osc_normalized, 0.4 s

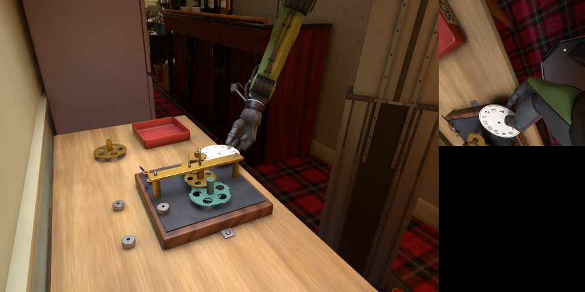R 181 -399 49, 98 -5 -17, -17 -2 -98, 15, tips 15 33 124, 24 62 125, 6 63 125, -10 42 60. Base. Camera 874 -67 430, -79 -42 -44, -47 88 1

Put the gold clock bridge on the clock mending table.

[-0.062, 0.003, 0.003, -0.005, 0.005, 0.013, 0.18, 0.000, -0.089, 0.003, 0.000, 0.087, 0.001, -0.001, 0.082, -0.001, 0.000, -0.004, 0.021, 0.000, 0.000, 0.000]
